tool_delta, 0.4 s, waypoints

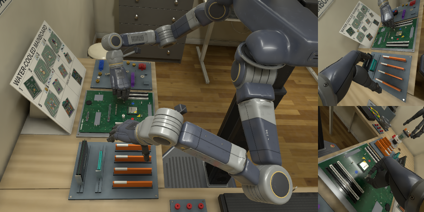R -74 765 781, 0 100 0, 40 0 -92, 0, tips 15 36 124, 16 59 125, 7 45 65, -10 42 58, -22 41 52. L -14 633 436, 0 100 0, 75 0 -66, 96, tips 15 12 123, 21 -106 124, 4 -106 125, -13 -107 122, -28 -104 102. Base. Camera 825, 8 72 69, 99 -10 0

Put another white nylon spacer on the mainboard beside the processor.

R500500505500500500499t501507498i501493498r500500500l500500500 L500500500500500500500 B500500500
